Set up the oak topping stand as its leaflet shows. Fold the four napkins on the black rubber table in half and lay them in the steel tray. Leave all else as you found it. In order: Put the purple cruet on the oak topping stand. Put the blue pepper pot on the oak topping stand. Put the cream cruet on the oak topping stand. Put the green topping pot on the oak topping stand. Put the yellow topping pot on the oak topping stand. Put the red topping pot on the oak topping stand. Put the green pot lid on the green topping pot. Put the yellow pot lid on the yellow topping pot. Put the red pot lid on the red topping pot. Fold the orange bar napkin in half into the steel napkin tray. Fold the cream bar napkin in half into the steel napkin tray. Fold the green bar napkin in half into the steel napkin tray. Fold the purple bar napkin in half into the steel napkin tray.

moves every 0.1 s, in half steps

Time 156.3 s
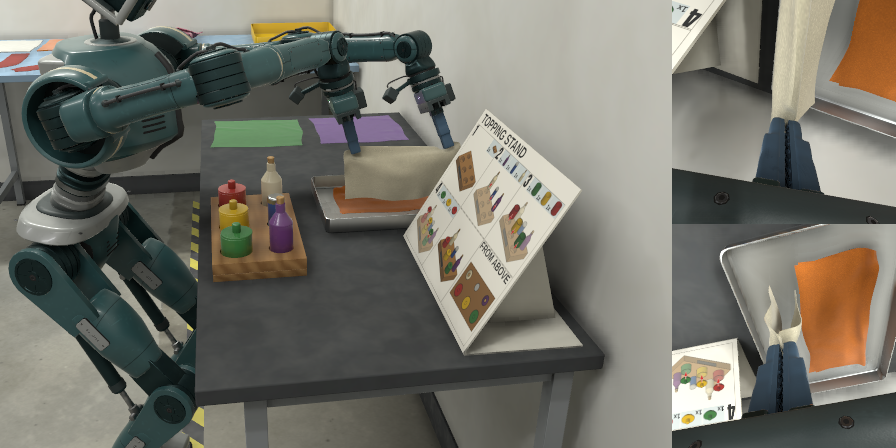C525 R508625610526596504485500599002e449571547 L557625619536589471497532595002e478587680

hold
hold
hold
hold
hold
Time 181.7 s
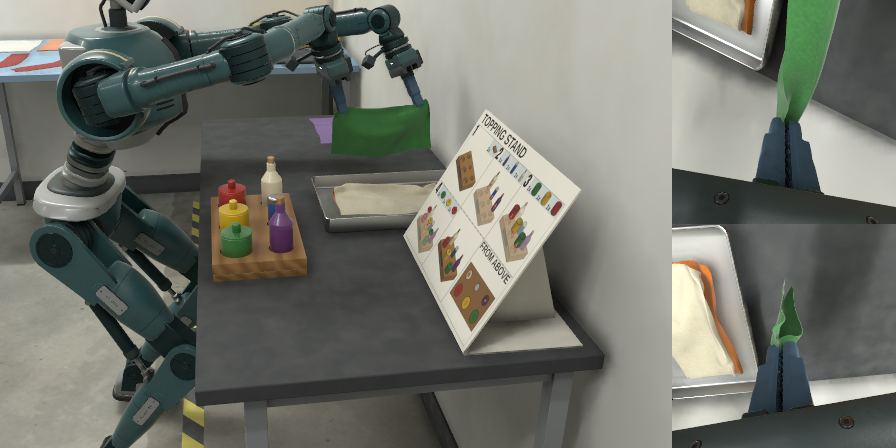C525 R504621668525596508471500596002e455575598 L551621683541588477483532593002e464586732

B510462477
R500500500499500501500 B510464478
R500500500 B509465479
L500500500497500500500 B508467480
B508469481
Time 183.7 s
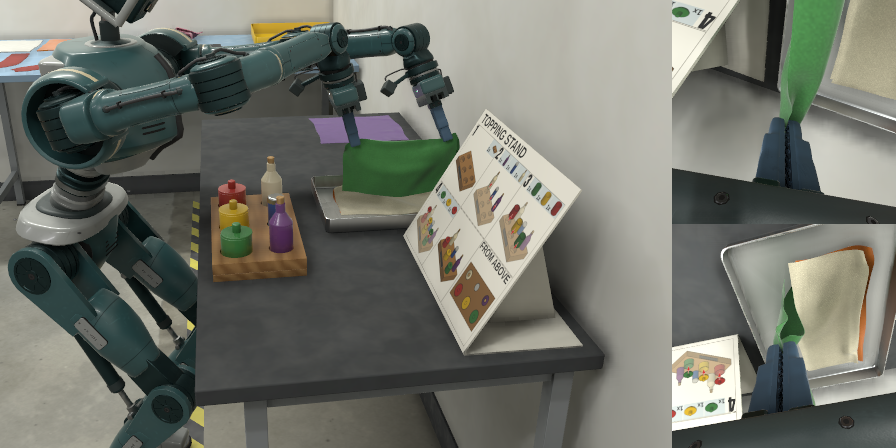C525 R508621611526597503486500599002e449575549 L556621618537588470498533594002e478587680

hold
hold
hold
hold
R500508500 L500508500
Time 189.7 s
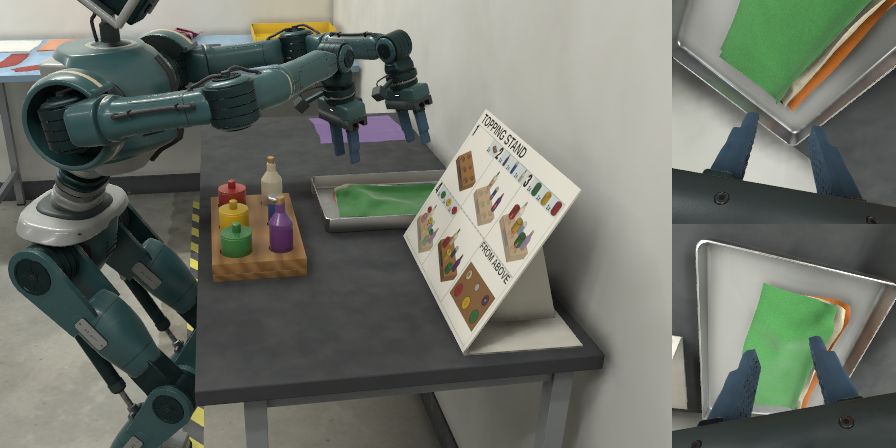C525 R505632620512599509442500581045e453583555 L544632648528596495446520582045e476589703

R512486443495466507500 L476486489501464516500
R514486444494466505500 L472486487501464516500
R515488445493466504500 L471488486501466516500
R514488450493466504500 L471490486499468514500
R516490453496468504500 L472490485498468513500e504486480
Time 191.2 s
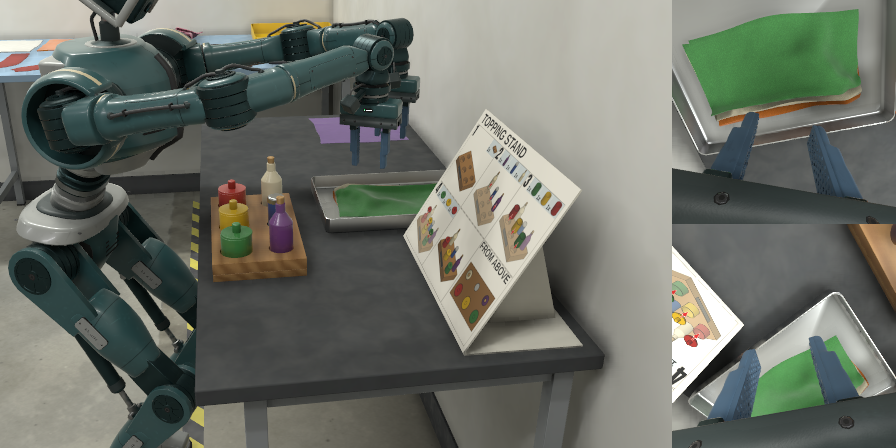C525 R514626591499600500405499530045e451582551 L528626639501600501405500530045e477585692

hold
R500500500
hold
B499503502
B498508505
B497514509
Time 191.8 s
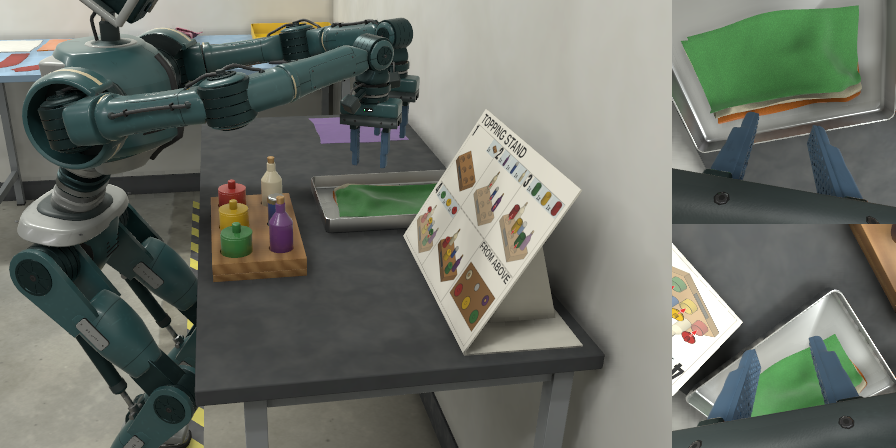C525 R514626593500600500404499528045e452582553 L528626641501600501404500529045e477585695

B496519513
B494524516
B493528518
B492532520
B492534522
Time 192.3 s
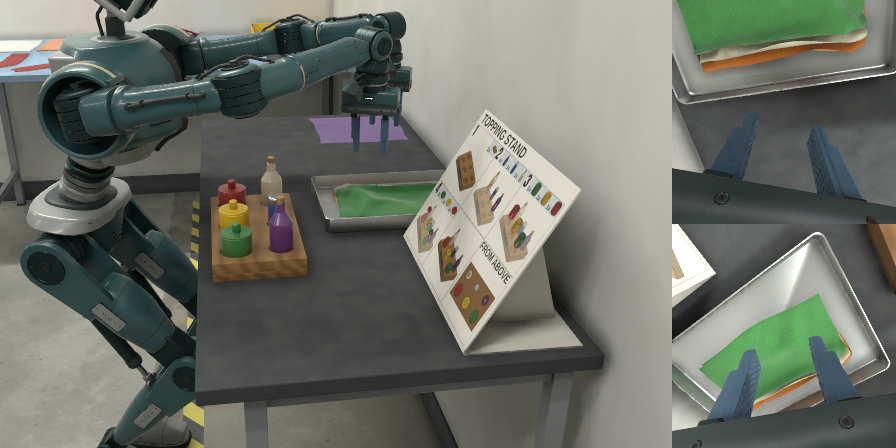C525 R515626613500600500403500523045e456582571 L527626661501600501403501524045e472585714

R500500500 B491536523
B491536524
B491536523
B491534522
B492532521
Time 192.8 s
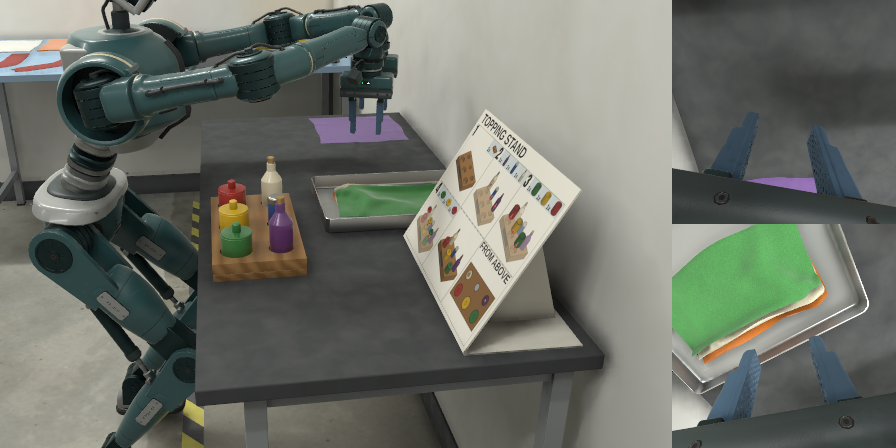C525 R515626648499600500401499514045e459582598 L522626697501600501401501515045e463585742

B493529519
B494525517
B495521514
B496516510
B498510506
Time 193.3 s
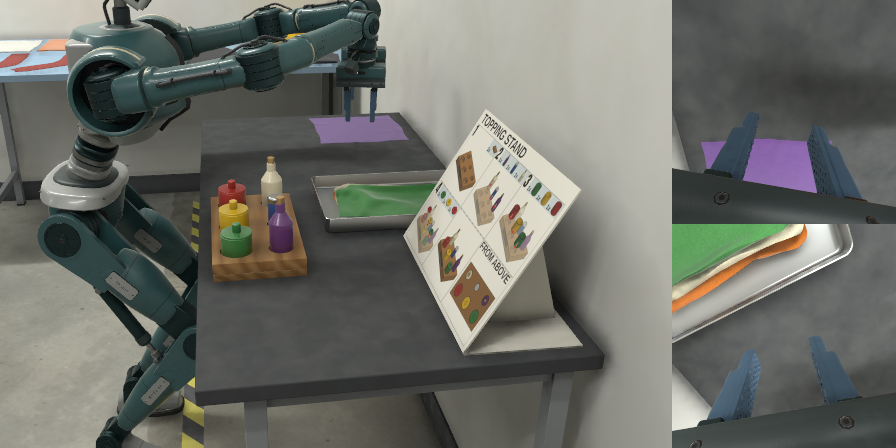C525 R513626669500600500400500508045e460582616 L517626719501600501400501509045e456585760

hold
B500503502
B500507504
B500513508
B500518512
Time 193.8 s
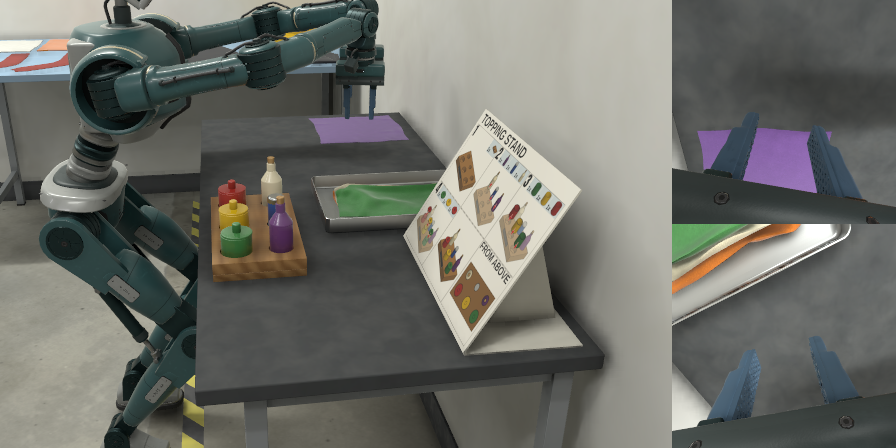C525 R513626673500600500400500507045e461582621 L516626723501600501400501508045e454585765

B501523515
B501528517
B501532519
B501534521
B501535522
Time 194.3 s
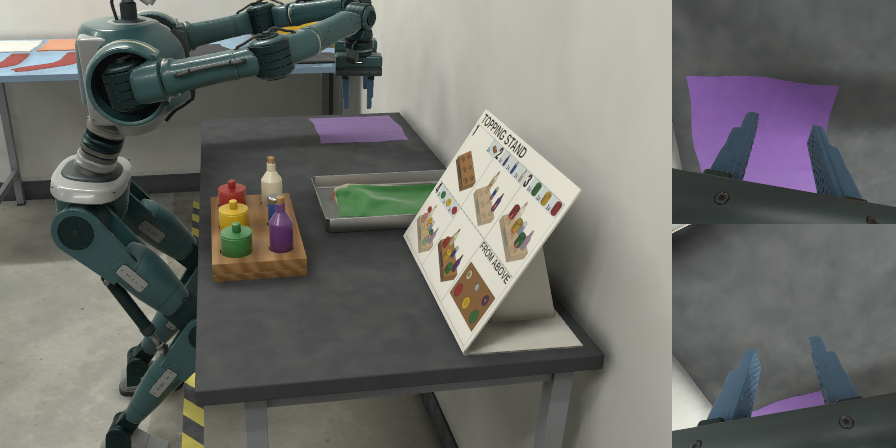C525 R513626699500600500400500500045e465582643 L513626749501600501400501501045e449585786

B500536522
B500537522
B501536522
B501534521
B501531520
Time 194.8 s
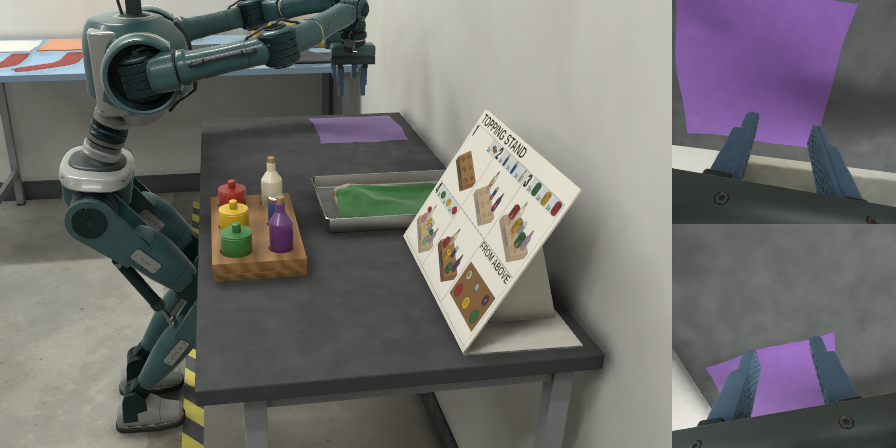C525 R510626730499600500400499492045e467582670 L506626780500600501400501493045e439585811

B500528518
B500524515
B501520512
B501515509
B500509506
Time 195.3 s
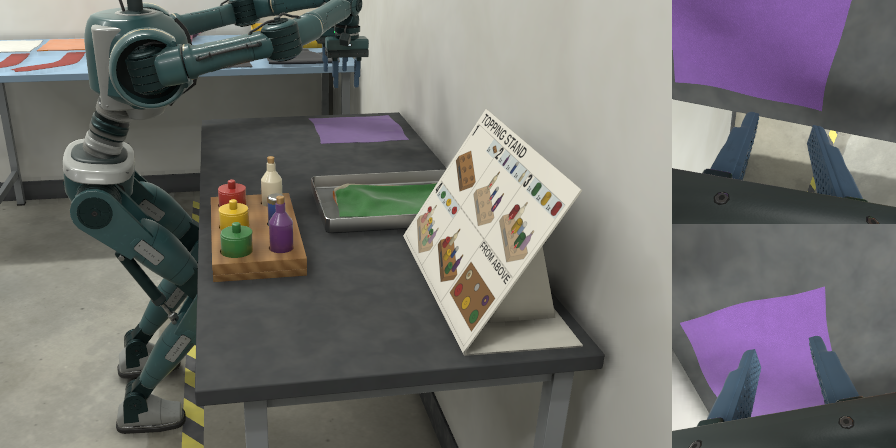C525 R507626750500600500401499487045e467582687 L501626799500600501401501487045e432585826

hold
hold
hold
hold
hold
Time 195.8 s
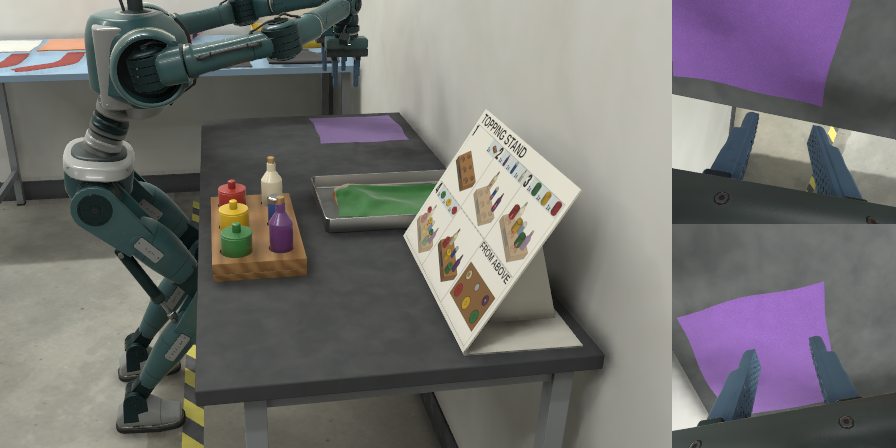C525 R507626751500600500401500486045e467582688 L500626800500600501401501487045e432585827

R508516500 L510516502
R521536500 L521536502
R535560503 L534560504
R542574505 L542576505
R544582503 L544582506
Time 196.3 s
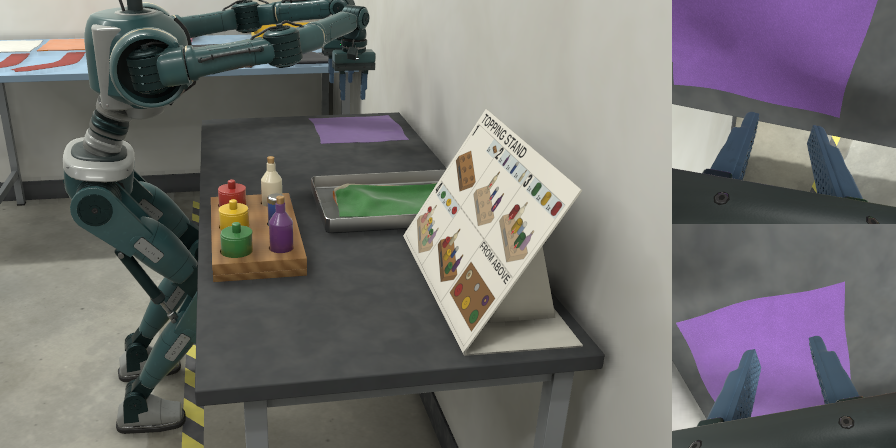C525 R513637751499600500401499486045e468588692 L506637801500600501401500487045e435591822

R542584502 L541584506497498500500
R534586501500502497500 L532588503
R523586501 L524586502
R511568500 L513568502
R504546502 L506546500
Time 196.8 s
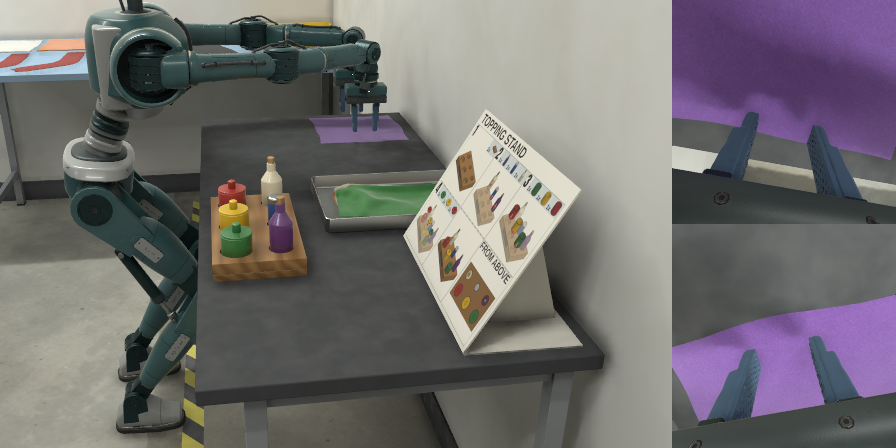C525 R521659751500600500401500487045e466599700 L514659802500600500401500486045e440601811

R503520500 L501522501
hold
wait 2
R500500500
hold
R500502500 L500502500
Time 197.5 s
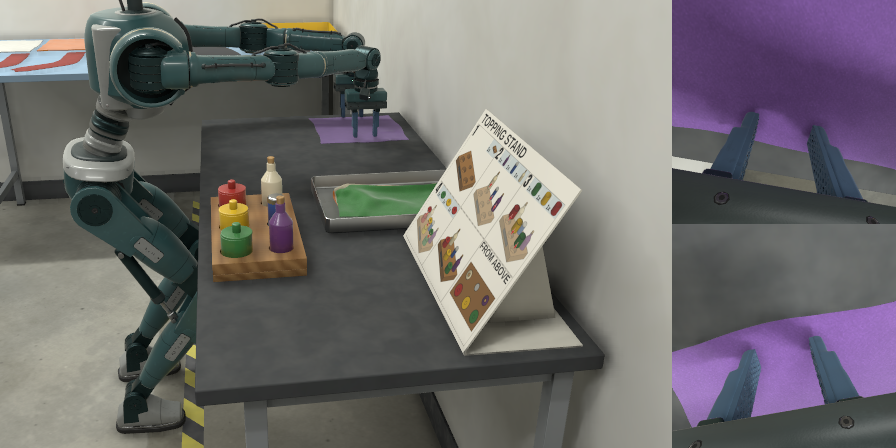C525 R521662751500600500401500487045e466601701 L514662802500600500401500486045e440603811

R500506500 L500506500
R500508500 L500508500
R500508500 L501508499
R500506500 L499508499
R500506500 L499506499
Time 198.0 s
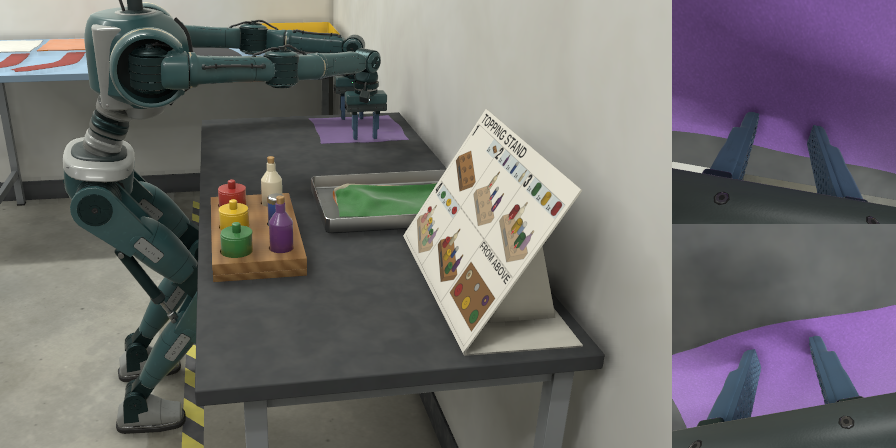C525 R521663751500600500401500487045e466601701 L514663802501600500401500486045e440604811

R500506500 L500508500
R500508500
hold
hold
R501506501500500500492 L499508499500500503492
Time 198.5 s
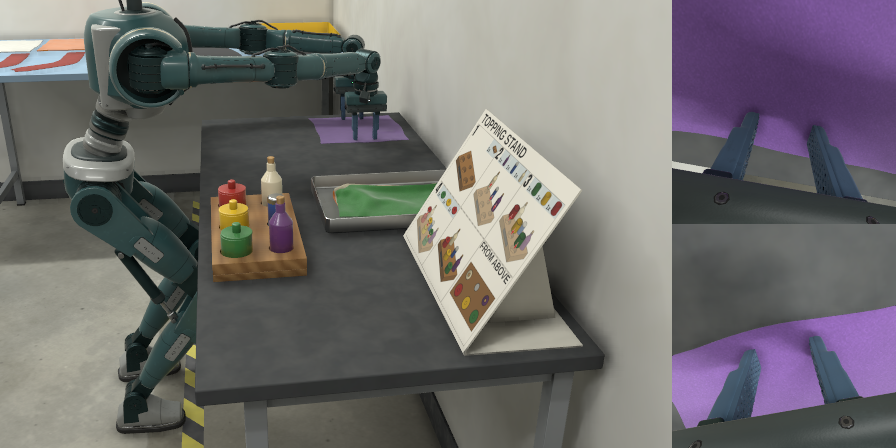C525 R521664751500600500401500487045e466602701 L514663802501600500401501486044e440604811

hold
L497508500
hold
R500506500500500500494 L497506500500500503494
hold
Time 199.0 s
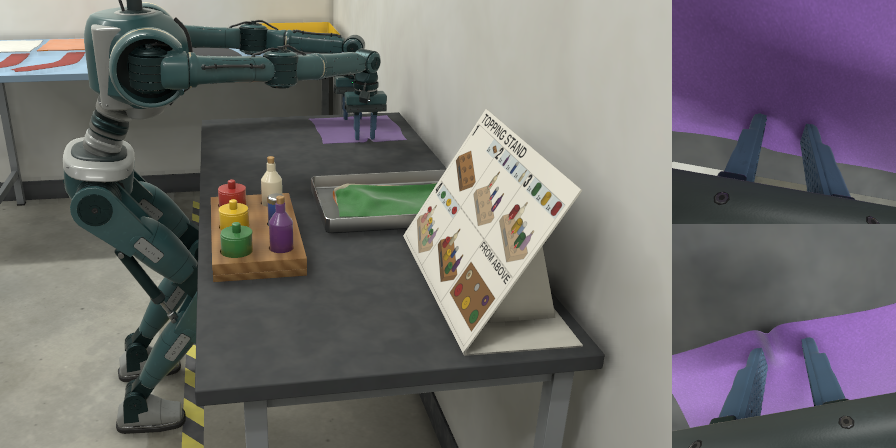C525 R521664751500600500401500487033e465602701 L515663802501600500401501486032e440604810

L497508500
hold
R503508500500500500493 L497508500499500501493
hold
R500506500
hold
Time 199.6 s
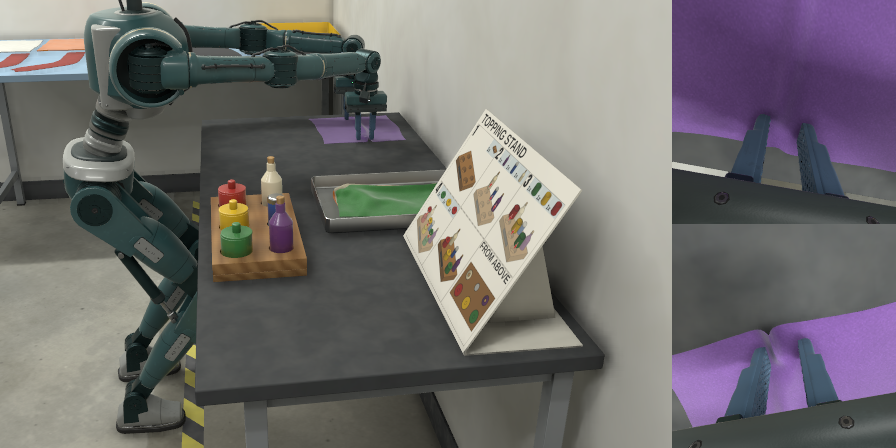C525 R521664751500600500401500487026e465602702 L515663802501600500401501487026e440604811

R501508501500500500493 L497508500500500503493
hold
R500506500 L497506500
hold
R503506500500498500494 L497508500500500503493
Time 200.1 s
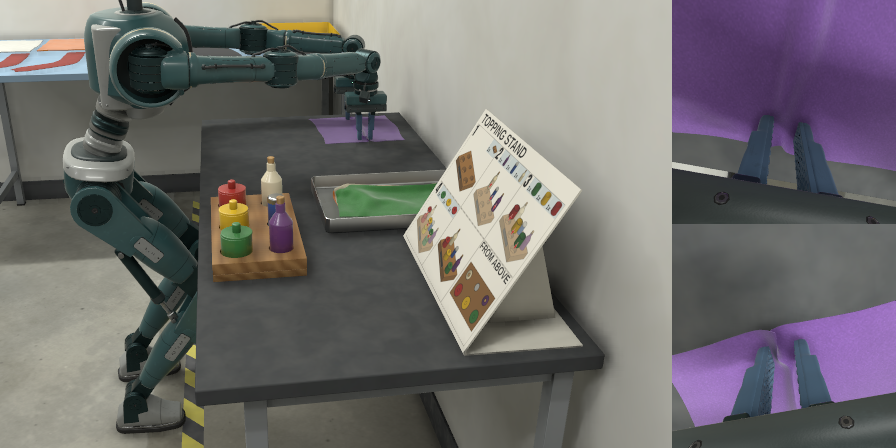C525 R521664751500600499401500487020e465602701 L515663802501600500401501487020e440604811

hold
R500508500
hold
R500506500500500500494 L497508500499500501495
hold
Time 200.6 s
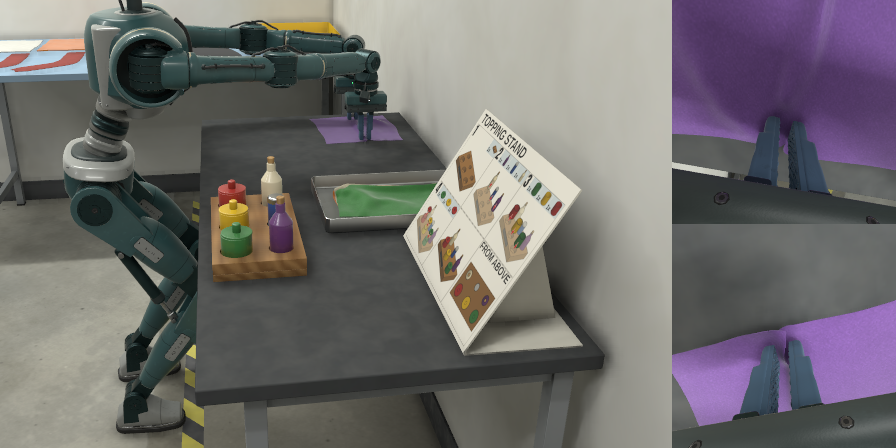C525 R521664752500600499401500486008e465602702 L515663802501600500401501487009e440604810

hold
hold
hold
R500508500
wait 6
R501506499
hold
R500508500501500501495
hold
R500508500500500500500
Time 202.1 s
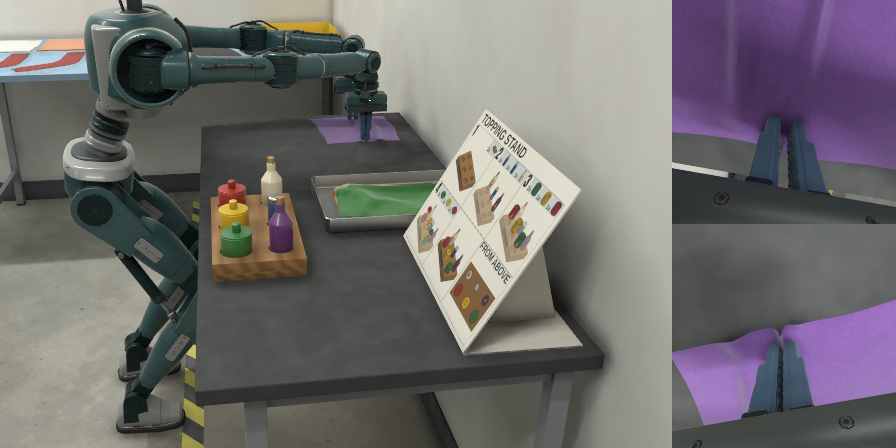C525 R521664752500600500401500486002e465602701 L515663802501600500401501487009e440604811

hold
hold
R501506499
hold
hold
R500508500
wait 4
R501506499
hold
hold
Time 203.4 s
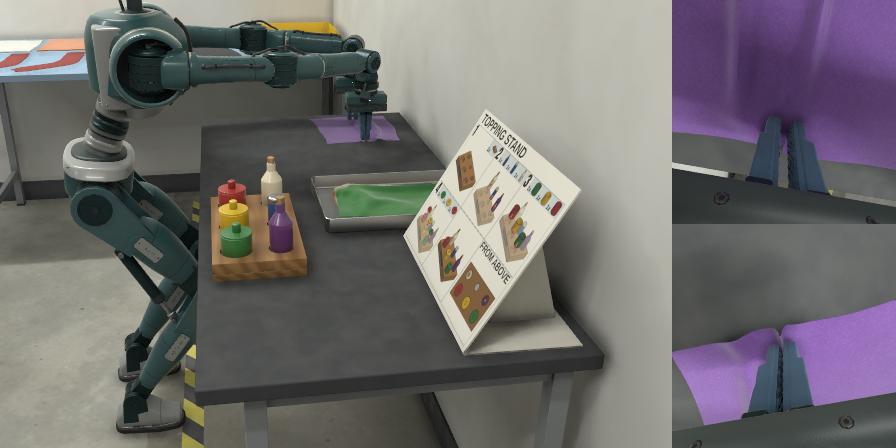C525 R521664752500600500401500486002e465602702 L514663802501600500401501487009e440604811

R500508500
hold
L497506500500498503495
hold
R501506499 L499508501
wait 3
R500508500
hold
hold
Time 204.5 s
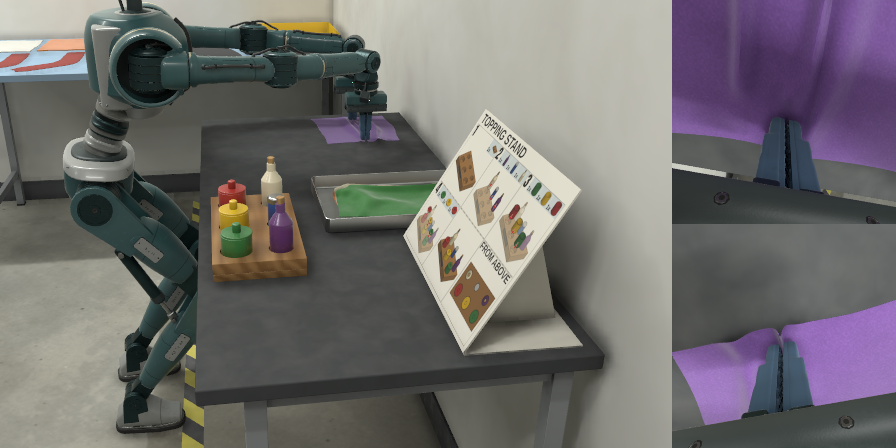C525 R521664752500600500401500486002e465602702 L514663802501600500401500486002e440604810

hold
hold
hold
hold
R501506499
hold
hold
R500508500
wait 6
R501506499
hold
R500508500
hold
hold
R497498497 L494500503
R493488498 L491488502
R489468497 L487468501501502501500
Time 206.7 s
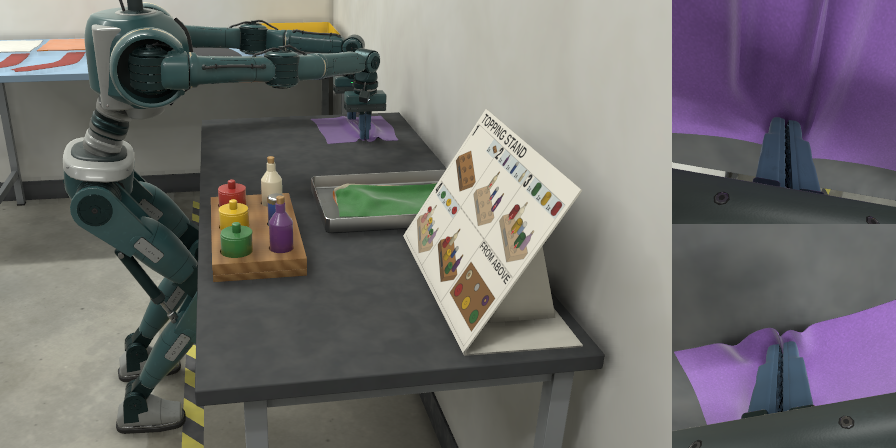C525 R521663752500600500401500486002e466601700 L514663802500600499401500486002e439604812

R483450496 L486450499
R480440496 L482440498
R479434498 L479434498500500500500
R478428496 L478430496
R478428496 L478428496
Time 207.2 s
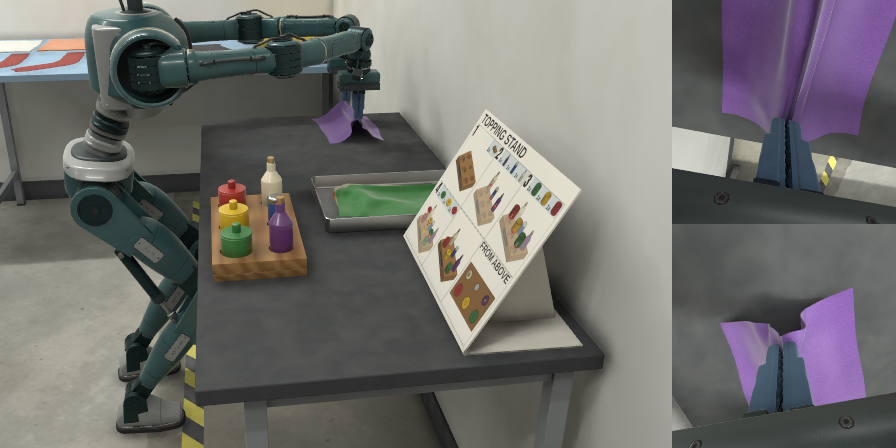C525 R515647751501600500401501486002e468592692 L509647801500600500401500487002e436597820

R480434496 L480434496
R482442498499502501500 L483442496e494466511
R486452499 L487452498
R492464500 L492462500500502500500
R494478500500502500500 L499476499
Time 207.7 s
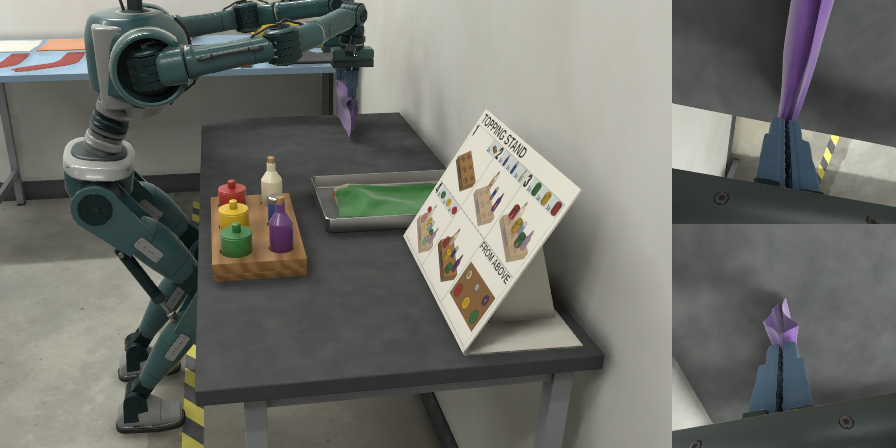C525 R511632751500600500401500487002e468585690 L504632800500600500401500487002e434590824

R497484500500504500500 L504484499501504499500
R494486500503506500500 L508488500503508497500
R491488502503510500500 L511488503503512497500
R490488501503514500500 L515490502504514496500
R489488502504518502500 L518490502506518495500
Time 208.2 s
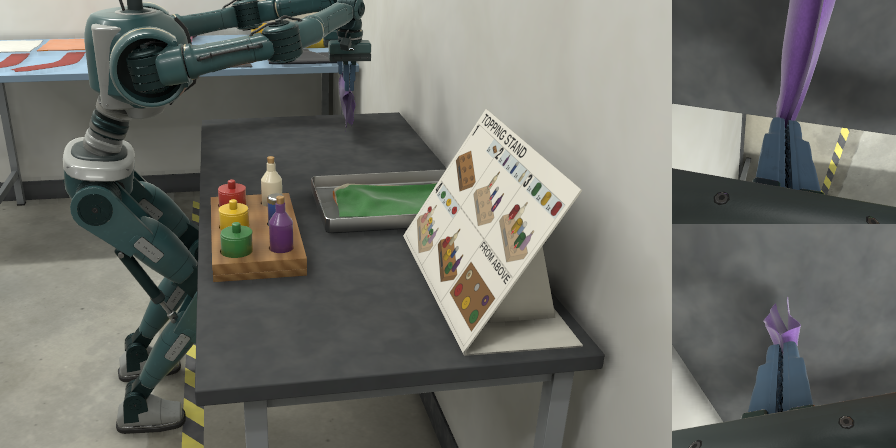C525 R509628751500600501400500495002e468583688 L507628801503600502400503496002e435587821

R486488502506522500500 L523490501507522493500
R484490504506524500500 L525488501507524493500
R483490505506526500500 L527490500507526490500
R483492505506526500500 L528492498507528490500
R481492509506528500500 L530492497506530489500
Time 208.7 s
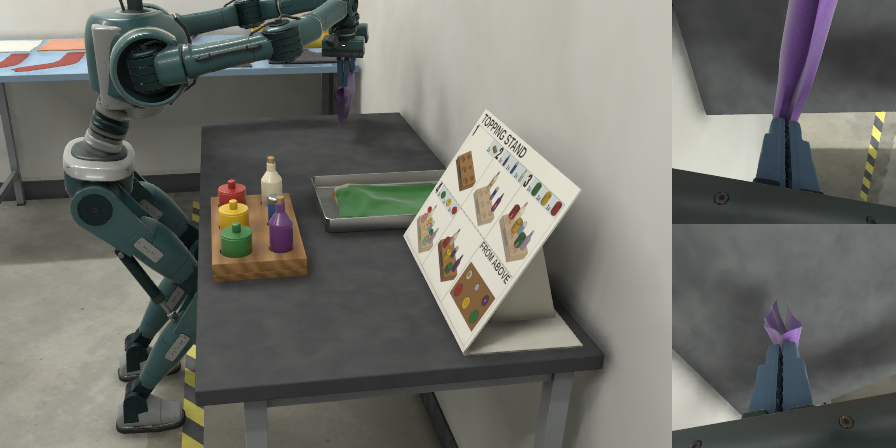C525 R505625752501600507402500518002e468582683 L514625801511599508402509519002e437585816

R481492509507530499500 L530492497506530489500
R481492512507530499500 L533492497506532486500
R480492513507532499500 L533492494506532486500
R481492515506532497500 L531492493505532487500
R484492515506532497500 L532494490503534486500
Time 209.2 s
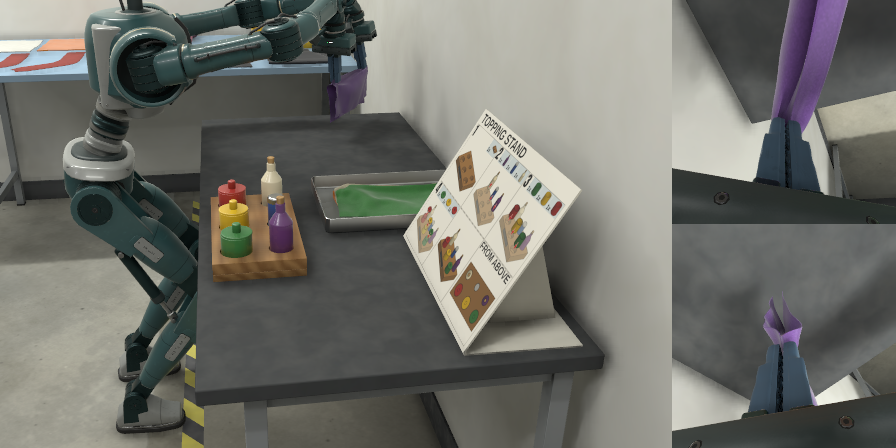C525 R500623755506599512411500545002e468581680 L522623799524597508414517547002e438585814

R485494516506530497500 L529494490503534486500
R485496519507530496500 L529496490503532486500
R485496519506530495500 L527496488502530487500
R486496518504528496500 L523496487499530487500
R489496518503526497500 L520496487499528487500
